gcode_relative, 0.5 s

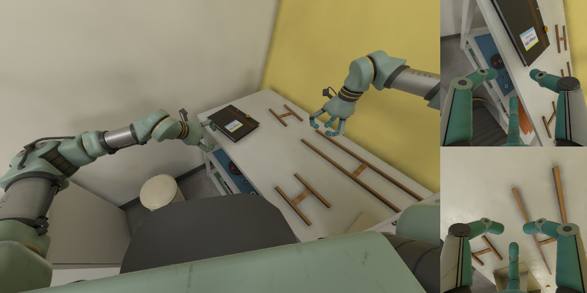R 471 -488 915, 0 0 -100, -50 -87 1, 36, tips 0 -26 133, 22 13 133, -22 13 132. L 525 -22 881, 40 -57 -72, 42 -59 69, 64, tips 0 40 146, 35 -20 147, -35 -20 147. Base. Head -8 51. Camera 104 -11 1340, 62 -9 -78, -14 -99 0

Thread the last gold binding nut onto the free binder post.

T1 G91 G1 X-0.3 Y0.0 Z0.2 A0.0 B0.0 C0.0 S36.1
T2 G91 G1 X-0.4 Y0.1 Z0.2
M100 (base) -130.4 -62.4 -1.7
